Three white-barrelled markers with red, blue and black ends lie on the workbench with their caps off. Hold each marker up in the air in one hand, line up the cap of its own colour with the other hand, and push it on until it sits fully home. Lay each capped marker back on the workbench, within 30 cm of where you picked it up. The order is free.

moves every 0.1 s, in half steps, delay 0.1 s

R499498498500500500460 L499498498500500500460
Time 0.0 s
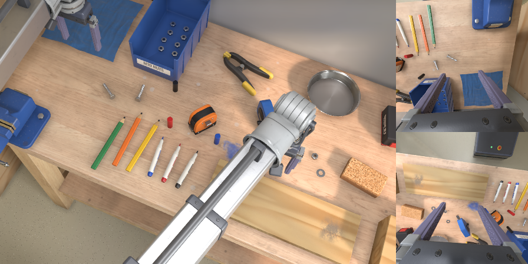C564 R552740348500600500407500536080e535678329 L437740429500600500407500536080e428678406

R494498500502500499460 L506498498502500499460
R488498503506500498460 L514498496506500498460
R474496504511502495500 L530496494513498495500
R458494509518504492460 L551494492521498493460
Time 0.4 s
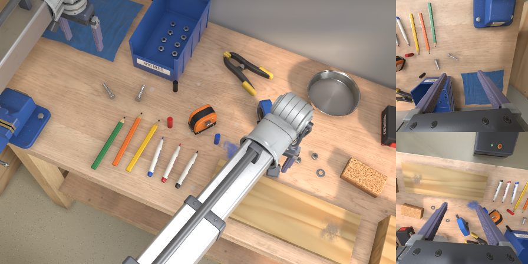C564 R549740349502600504407500537062e532678327 L441740429502600504407500536067e430678403

R443492513523504488500 L569490489528498490500
R435488516527504487500 L581484486532498489500
R430482518530504488500 L585478486534496488500
R430478518531504487500 L586474488536496487500
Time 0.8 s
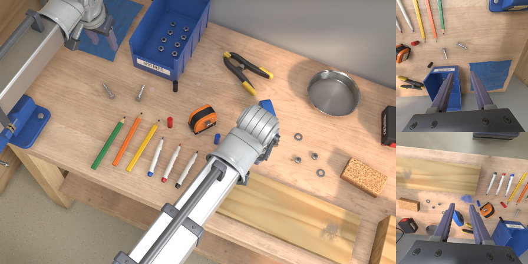C564 R536738352511597522408501540031e515677318 L457738426508596526406499534036e440677388

R428474519531504487500 L588468487536498487500
R427472517531504485500 L590464487536498487500
R428466519529504486500 L592458488536498487500
R426462520531504487500 L592454488536496487500
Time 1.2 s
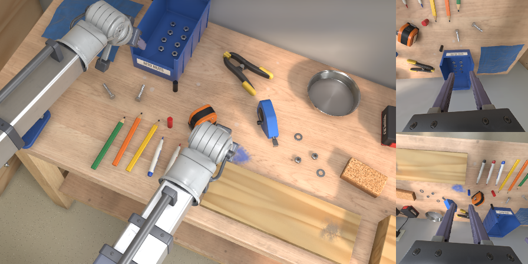C564 R519732357523586545410501543031e495678308 L479730423517583553405499531036e452678372

R432462518528504488500 L586454488532496489500
R437464515526504489500 L580454489530498488500
R452470514520504492500 L561462490522500491500
R469478509513502495500 L538474493515500494500
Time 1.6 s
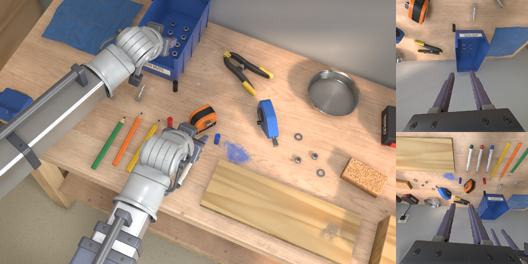C564 R508726360530577557411500546031e480678301 L493722421521571567405500530036e463678361

R483486505507500497500 L519484499
L506492500504500498500
hold
hold
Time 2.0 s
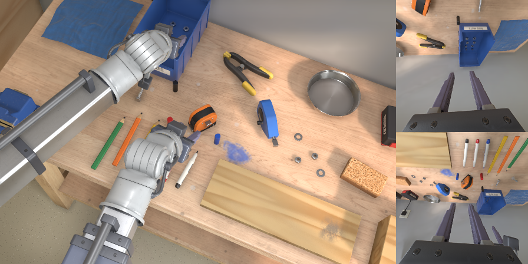C564 R506724360531575559411500546031e478677300 L496720421522568570404500530036e465677359

hold
R500502500 L498502501
R500510500e500512500 L498510501e502512499
R500520500e500522500 L500520500e502522499
R499530498e500532500 L499530498e502532499
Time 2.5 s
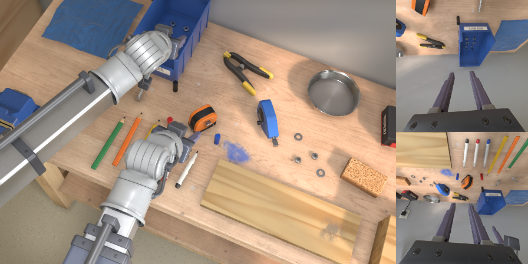C564 R506727361531575559411500546031e478680300 L496722421522568570404500530036e465680359

R497540499e500540500 L499540498e503540501
R497548499e502544504 L500550500e502544504
R498556501e503546507 L500558500e503546507
R500554500e503544507 L498554501e502544506
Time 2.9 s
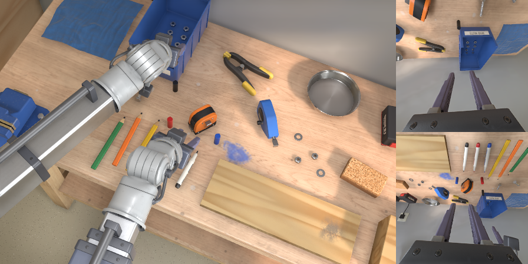C564 R506735360530575559411500546031e478689301 L496731421522569569404500530036e466689360

R500552500e502544504 L497552499e501544502
R499550498e501544502 L497548499e502544499
R499552498e501544502 L499550498e503544501
R500550500e501544502 L500550500e503544501
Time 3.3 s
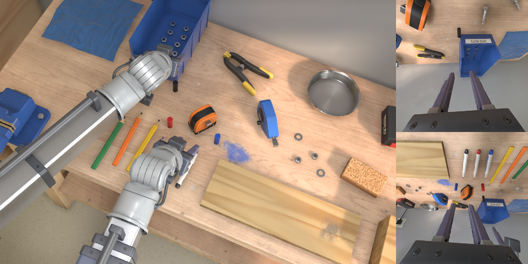C564 R506745360530576558411500546031e478699301 L496741421521569569404500530036e465699360

R498550501e501546502 L500550500e503546501
R498550501e500544500 L498550501e501544502
R499550498e500546500 L497550499e500546500
R499550498e501544502 L499550498e503544501
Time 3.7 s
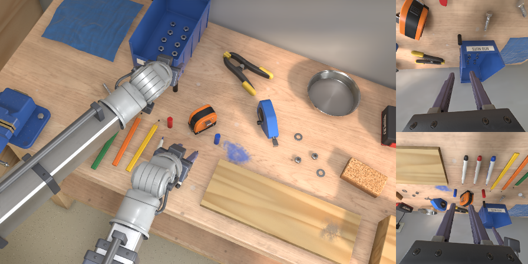C564 R506755361530576558411500546031e478709301 L496751421521569569404500530036e465709360

R499550498e500546500 L499550498e503546501
R498550501e501546502 L500550500e503546501
R498548501e501544502 L498548501e503544501
R500550500e501546502 L498550501e503546501
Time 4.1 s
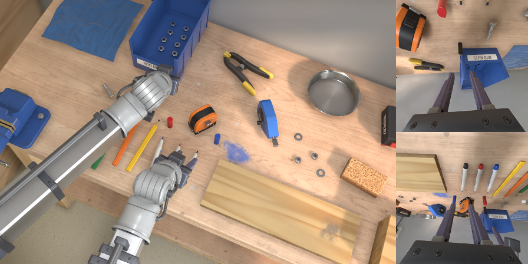C564 R506765361530576558411500546031e478719301 L496761421521569569404500530036e466719360

R499550498e501544502 L499550498e503544501
R499548498e500544500 L500548500e503544501
R498544501e499544498 L500542500e501544497
R500536500e498542494 L498536501e500542496
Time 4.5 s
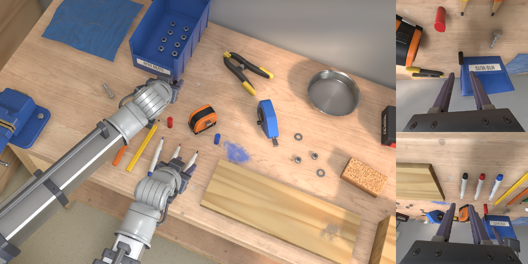C564 R506775360530575558411500546031e478729301 L496771421521569569404500530036e465729359

R500522500e498528496 L499522498e500528496
R499508498e499512498 L499508498e501512497
hold
hold
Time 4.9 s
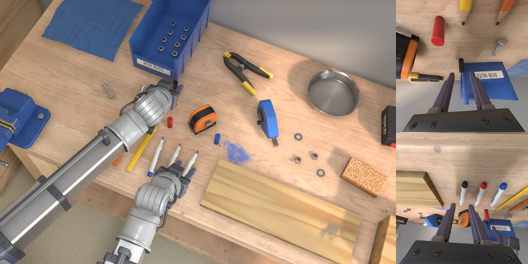C564 R506780360531574559411500546031e478733300 L496776421522568570404500530036e465733359

R501502502498500501500 L500504506496500502500
R501508502494502502500 L503512512491500504500
R502518504488502507500 L505524517483500505500
R500526504482500510500 L506534519476500506500
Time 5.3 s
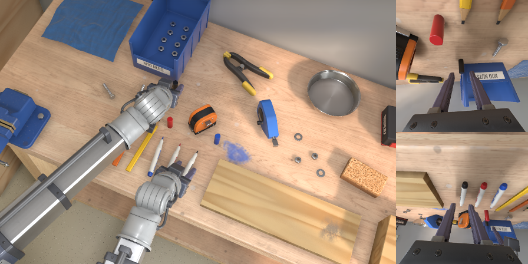C564 R506781361530577557412500547031e479733303 L496778423521571567404500530036e467733364

R500530504479500511500 L505536517473500509500
R501528502477500512500 L504534514473500509500
R500520500482500510500 L503524507481500506500
R499512498490500506500 L502514504488500503500
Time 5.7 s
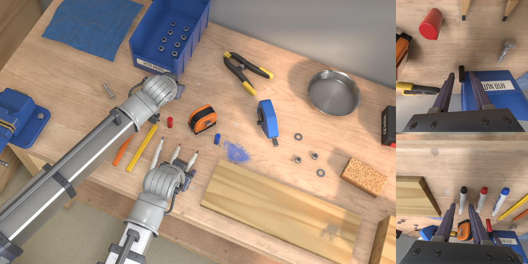C564 R506787362524586544412500547031e483733311 L498785426516583553404500529036e471733375

L500504500494500502500
R497500499498500501500
hold
R498498501500500500469 L497498499500500500463
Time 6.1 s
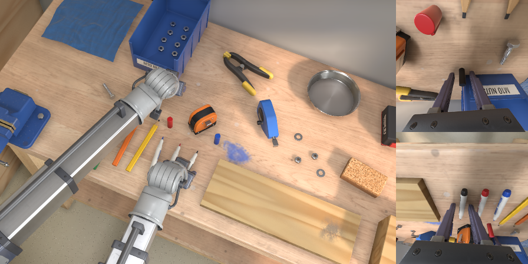C564 R506788361522588541412500547031e483733312 L498786426515585550404500530036e472733376

hold
hold
L500498500
hold
hold
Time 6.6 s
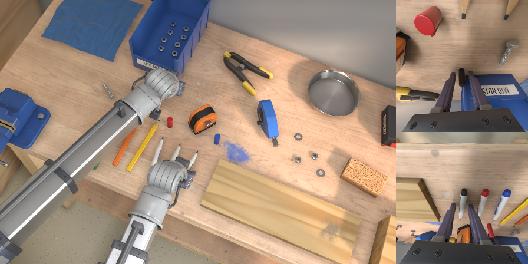C564 R506788361522588541412500547021e483733312 L498787426515585550404500530022e472733376

hold
hold
hold
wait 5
R499494498504500498500 L497494499504500498500
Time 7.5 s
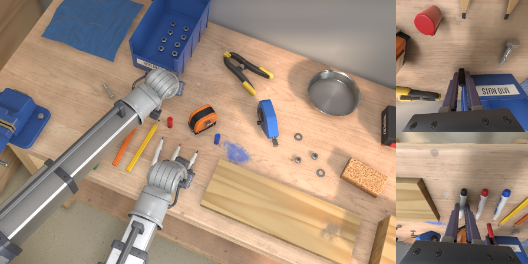C564 R506788362522588542412500547012e483733312 L498787426515585550404500530014e472733376

R500488500507500495500 L497490499506500498500
R500478500516498491500 L498482494510502494500
R501468502523494488500 L501476491512504488500
R504460505526488485500 L500474480512510482500
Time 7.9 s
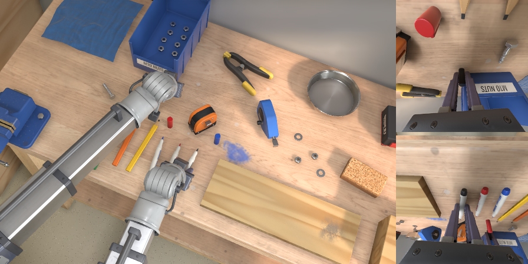C564 R506785362525582551411500545012e481733307 L498784426520581555405502531014e469733372

R508458508526484485500 L498476470505516476500
R509464511521480487500 L497482467497522473500
R510472513514476488500 L497484467493524473500
R509476516511474489500 L500486470488524472500
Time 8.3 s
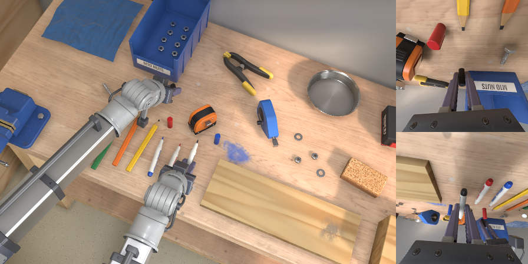C564 R508778364524571566405503532012e483733300 L497780419542575551412519544014e456733367

R507478517511474489500 L501484471487524473500
R505480517509476490500 L503480475487526473500
R504480516509476490500 L502478478485526474500
R504480516509474490500 L502474480483526475500
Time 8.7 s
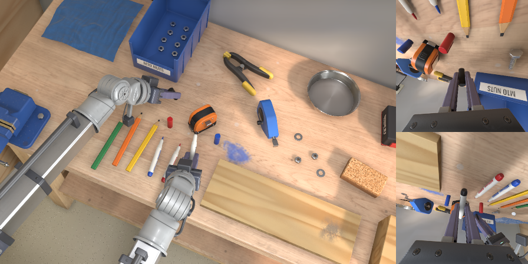C564 R510774368517565574401509514012e488733299 L498777414563570534427540555014e444733371

R503480518511474489500 L504470479486524476500
R503480518509474490500 L504468479484524476500
R503480518509474490500 L502466480484526476500
R505482517509474490500 L503462477482528477500
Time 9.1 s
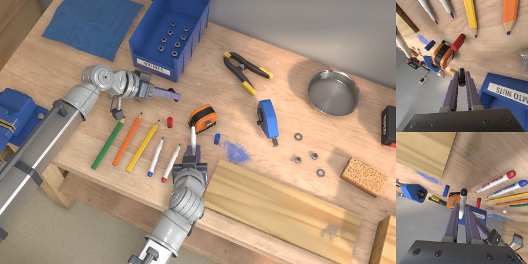C564 R511769372505558581402517494012e494733300 L499770409581558510449560562014e437733379

R503482518509474490500 L503458475482526477500
R503484518507474491500 L503458475483526479500
R503486518507474491500 L502456478483526479500
R505486517506474489500 L503454477483528479500
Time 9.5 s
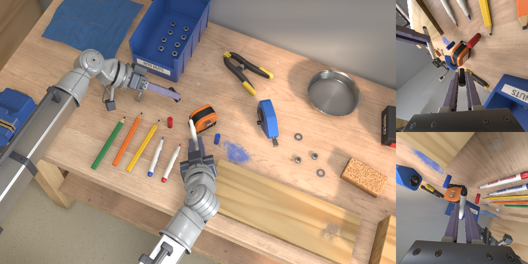C564 R512767376494554584405524478012e501733302 L499762404588546490469573561014e433733388

R503486518509474490500 L503452475481528480500
R501484519507474491500 L503454477484526483500
R499484518508478492500 L505458476487522484500
R494486518507484497500 L508472477491516489500
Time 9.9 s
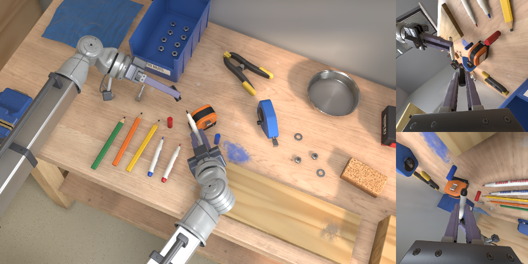C564 R512764380483550585413532463012e508733306 L500753400589533469490582556014e434733396

R492490516506492500500 L509484479495510493500
R496492510504496498500
R497494503 L502496495500502500500
R499496498500500500500
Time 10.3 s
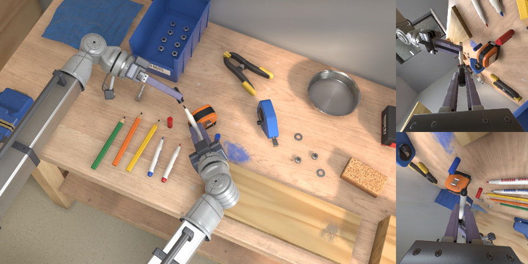C564 R511763382479548585415534460012e509733308 L501751397589529464495584554014e435733397

hold
R499498498
hold
R497498499
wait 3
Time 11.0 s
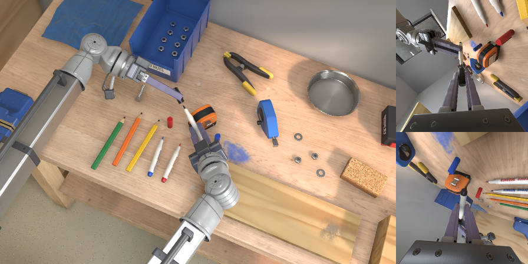C564 R511763382479548585414533461012e509733308 L502752397588529464495584555014e435733397

R497498499 L499500498
R496498502 L500502496503498501500
R495496504501500502500 L503504492503498503500
R494492507 L505504491
R492492508503500501500 L507504491503500503500
R491490510503500503500 L506504489
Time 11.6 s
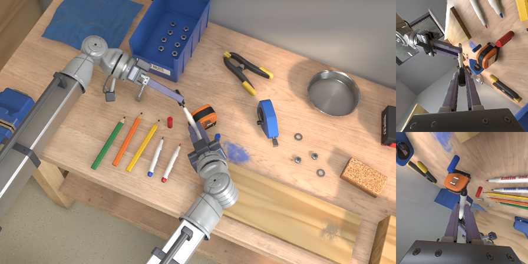C564 R510763383479547586414533461012e508733309 L502753396588532465493583556014e437733394

R491490510503500503500 L506504489503500501500
R491490510503500503500 L508504488501502502500
R491490510505500502500 L510504487501502502500
R490488513505498502500 L509504485501502502500
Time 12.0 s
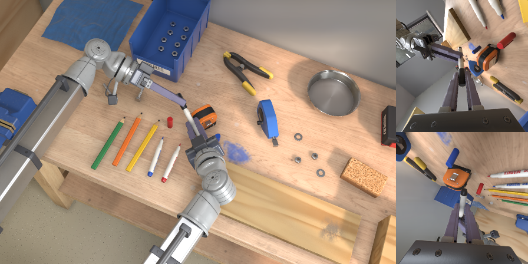C564 R509761385479545586413532462012e508733310 L504754394588533465492582557014e438733393

R486484514 L512506482502502504500
R484482518509498505500 L515506479
L516506476
R483480516
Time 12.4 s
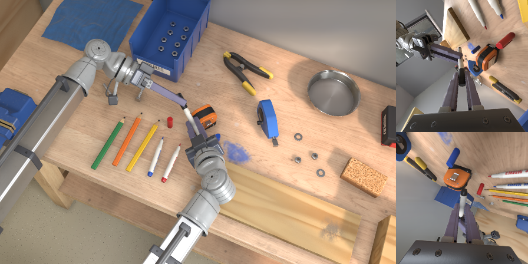C564 R509761385479545587413533462012e508733311 L504754394588534466491581557014e438733393

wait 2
R488484512506498504500 L513504479
R490488508 L509502485501504502500
R494492502503498503500 L504500490500502500500
R497496499501500502500 L500498496
R498498496500500500500 L499496498
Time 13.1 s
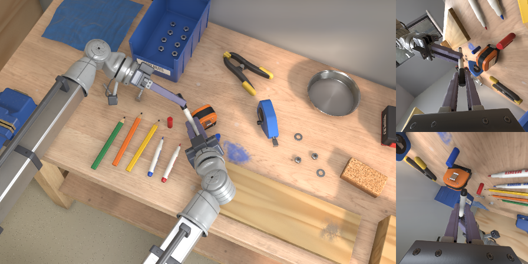C564 R509761385479545587413532462012e508733310 L504754394588533466491582557014e437733393

R500498496 L498494501
L498494501500500500500
hold
R501502497
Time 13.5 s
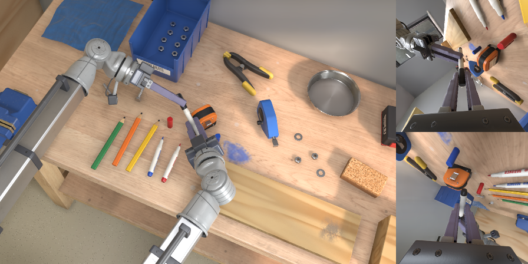C564 R509761385478545587413532462012e508733310 L504754394588533465492582557014e438733393

hold
L497498503502500499513
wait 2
R500500496 L496496502
hold
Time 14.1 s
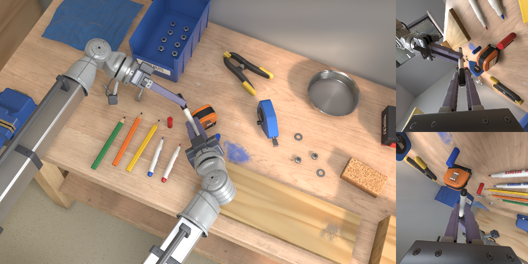C564 R509761385479545587414532462012e508733310 L504754394588533465492582557021e437733393

hold
R501500497 L498496501500500500508
R504504490497502499500 L494494507499500498500
R509510481493504499500 L488490514500500496500
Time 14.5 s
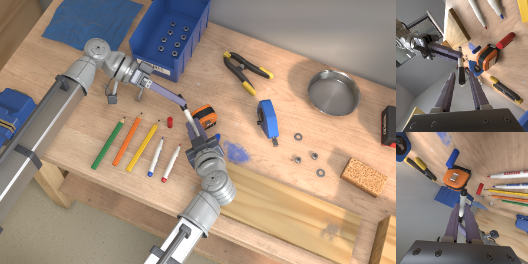C564 R509762384479546586413532462012e508733309 L503754394588533465492582557035e437733394

R515520468487512499500 L478490520505500496500
R517528456483518501500 L473496524509500496500
R511530454482526503500 L472504522516502498500
R506528456481530506500 L476512514523502499500
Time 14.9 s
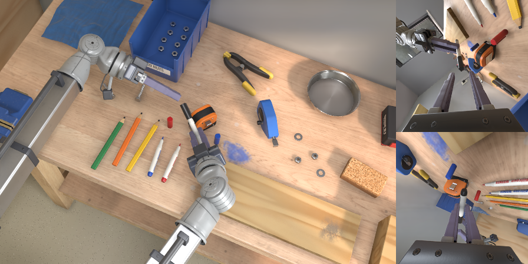C564 R512767377487554583410529467012e505733304 L499753399589531466495579561035e432733397

R500522463484534509500 L479522507528500504500
R493518468488534512500 L484528498529500507500
R487514475492534512500 L490536491532500508500
R487512479493534514500 L494538490533500512500
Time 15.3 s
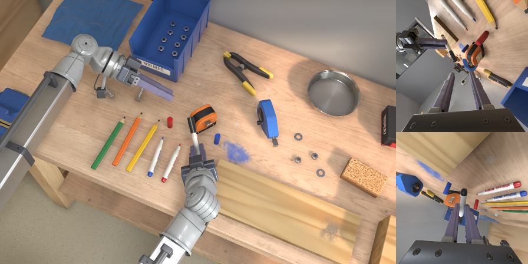C564 R511772369504562578402518491012e495733299 L495759400587542474493563578035e430733393

R488512481493534514500 L493538488533500512500
R488514481493534514500 L493536488533500512500
R490514480493534514500 L491534489533500512500
R492516482490534513500 L490530491533500512500
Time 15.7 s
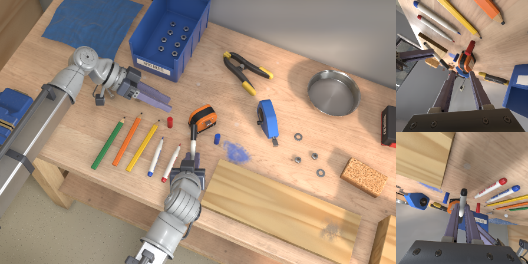C564 R509775366515567573401510512012e487733298 L494766398583553484489544589035e431733383

R493518483490534513500 L491528493533500512500
R495520487490534513500 L491524493531500513500
R496526491486532514500 L490522491531500513500
R499532492480528515500 L490520491531500513500
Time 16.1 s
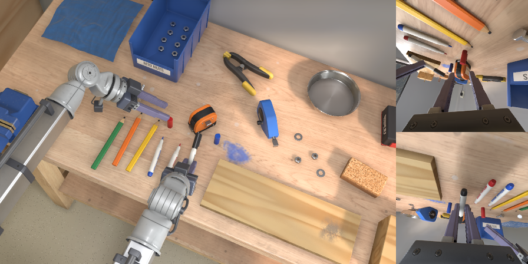C564 R508779362526574563407503536012e482733301 L492772396578563498486520597035e431733374

R498534496478518514500 L492516492526500511500
R499532498478510514500 L493510494519500509500
R499526498481506512500 L495506498511500506500
R499514498488502507514 L497502499506500504500
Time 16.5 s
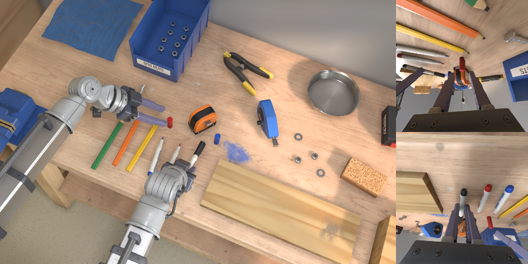C564 R508786362525585547411500546012e483733310 L490775395573568509485502599035e432733367

R499506498
R500500500498500501500 L499498498
hold
hold
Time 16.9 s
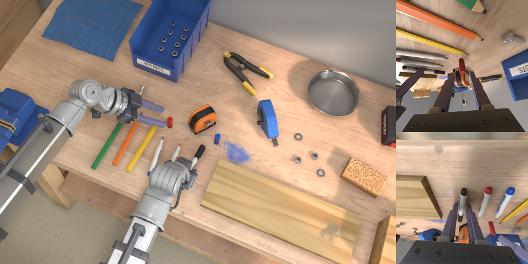C564 R508787362523587543412500547026e484733311 L490776395572568511485500599035e432733366

hold
hold
hold
hold
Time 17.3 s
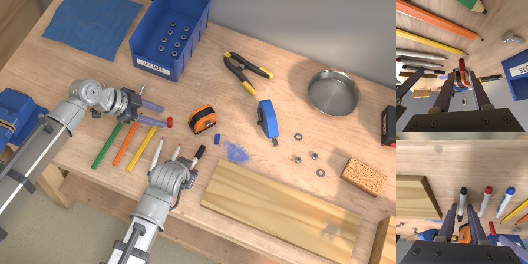C564 R508787362523587543412500547026e484733311 L490776395572568510485500599035e432733366

R499494498504500498505
R499488498509500496500
R499478498516500491500
R497468499521498489500
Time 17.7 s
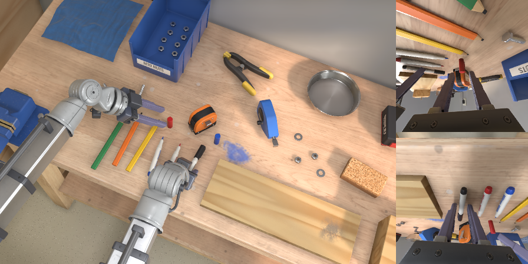C564 R508786362525585547412500547027e483733308 L490776395572568510485500599035e432733366

R491458499526496485500
R484454502528494484500
R458472509516490491500
R437498515500486500500
